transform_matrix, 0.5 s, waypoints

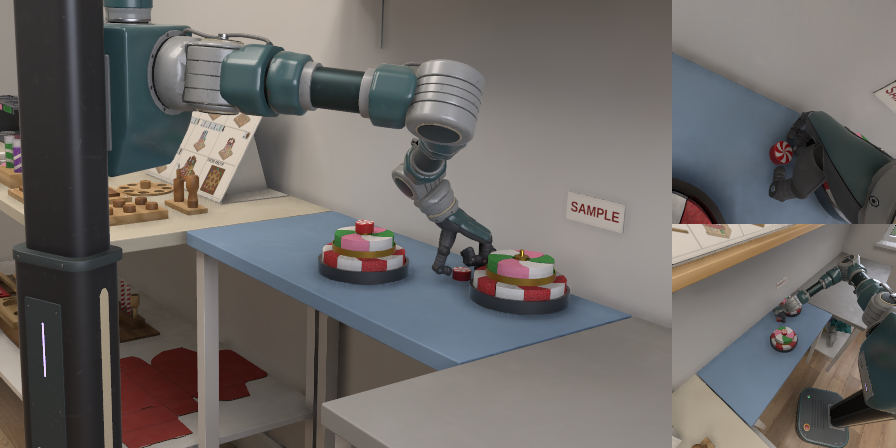R 453 -421 806, 1 1 -100, 75 -66 0, 29, tips 16 17 107, 16 77 108, 6 44 74, -10 40 66, -21 39 60. Base. Camera -1097 -1002 1307, 85 46 -24, 48 -87 3
matrix: 0.664 0.748 0.006 0.453 0.748 -0.664 0.005 -0.421 0.008 0.001 -1.000 0.806; gripper: 0.029; thumb: 0.016 0.017 0.107; index: 0.016 0.077 0.108; middle: 0.006 0.044 0.074; ring: -0.010 0.040 0.066; little: -0.021 0.039 0.060
base: 0.000 0.000 0.000

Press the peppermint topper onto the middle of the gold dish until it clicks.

matrix: 0.669 0.744 0.008 0.453 0.744 -0.669 0.004 -0.422 0.008 0.003 -1.000 0.796; gripper: 0.018; thumb: 0.016 0.022 0.107; index: 0.017 0.067 0.107; middle: 0.006 0.044 0.073; little: -0.021 0.039 0.059
